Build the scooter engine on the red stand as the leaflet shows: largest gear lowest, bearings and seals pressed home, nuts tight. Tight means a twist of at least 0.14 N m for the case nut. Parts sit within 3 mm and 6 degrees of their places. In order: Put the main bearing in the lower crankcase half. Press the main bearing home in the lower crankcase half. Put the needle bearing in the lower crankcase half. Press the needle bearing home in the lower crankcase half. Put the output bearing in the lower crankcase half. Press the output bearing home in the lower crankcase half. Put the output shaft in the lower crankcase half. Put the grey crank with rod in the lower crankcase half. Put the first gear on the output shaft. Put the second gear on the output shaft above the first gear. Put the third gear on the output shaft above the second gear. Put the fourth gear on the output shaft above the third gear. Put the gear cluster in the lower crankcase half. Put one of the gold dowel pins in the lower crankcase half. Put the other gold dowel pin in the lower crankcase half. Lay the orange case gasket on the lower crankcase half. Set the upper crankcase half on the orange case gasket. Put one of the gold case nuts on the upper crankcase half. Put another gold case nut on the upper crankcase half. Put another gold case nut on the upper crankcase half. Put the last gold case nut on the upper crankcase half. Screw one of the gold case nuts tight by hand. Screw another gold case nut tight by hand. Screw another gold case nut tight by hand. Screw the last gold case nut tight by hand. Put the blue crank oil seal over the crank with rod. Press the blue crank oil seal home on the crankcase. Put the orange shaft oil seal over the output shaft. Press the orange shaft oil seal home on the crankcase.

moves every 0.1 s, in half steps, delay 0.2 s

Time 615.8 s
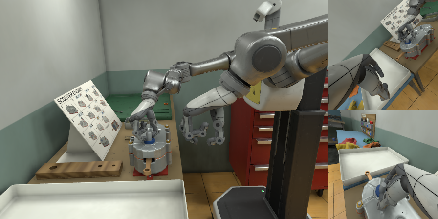C517 R486581440525592470423501437009t517531619i519568620m507547572r489543565e522539555 L522555375500600500597500474009t517468622i518431623m507453580r490456571e630486379

R499494502501500498500t500506501m500501497r500501498
R502484501t500503501
R503452505t499499501i499503501m500500502r500500502
R504428514499498502500t499492501i499509502m500499508r500499506
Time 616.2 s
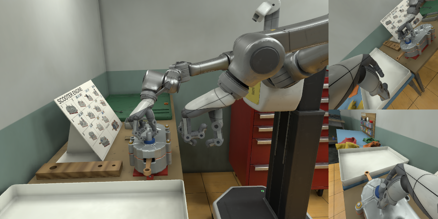C517 R485580439526592471422503437007t517534621i519566622m507548568r489545562e522538555 L521556374500600500597500474009t517468622i518431623m507453580r490456571e630486380

R509440548500494503500t498488501i498513502m500498509r500499509
R510472586502492504500m499500508e480488584
R509490609502490504500t499495500e482496603
R509496614503490503500
